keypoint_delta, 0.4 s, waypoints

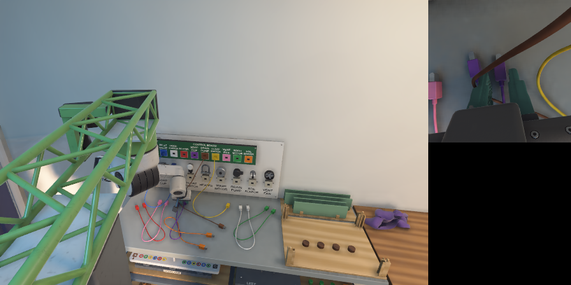R -165 896 1183, 4 82 57, 100 0 -8, 25. Base. Camera 930, 0 42 91, 100 0 0

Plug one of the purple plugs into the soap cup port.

R499506507499502495499502495 B500500500
